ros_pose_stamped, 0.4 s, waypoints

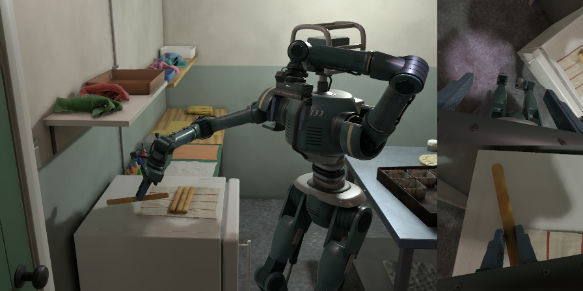R 626 -320 92, 46 -15 -88, -32 -95 -1, 19. L 344 142 432, 17 0 -99, 0 -100 0, 110. Base. Camera 1245 1020 773, -56 -76 -32, -81 59 0
right_pose: {position: {x: 0.6263, y: -0.3203, z: 0.0917}, orientation: {x: 0.956, y: -0.158, z: 0.245, w: 0.037}}
right_gripper: {position: 0.0188}
left_pose: {position: {x: 0.3438, y: 0.1417, z: 0.4320}, orientation: {x: 0.996, y: 0.001, z: 0.084, w: 0.001}}
left_gripper: {position: 0.1100}
base: {forward: 0.0000, left: 0.0000, turn_left: 0.000}

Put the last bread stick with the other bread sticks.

right_pose: {position: {x: 0.5360, y: -0.3235, z: 0.0999}, orientation: {x: 0.967, y: 0.060, z: 0.247, w: -0.016}}
right_gripper: {position: 0.0177}
left_pose: {position: {x: 0.3437, y: 0.1417, z: 0.4322}, orientation: {x: 0.996, y: 0.001, z: 0.084, w: 0.000}}
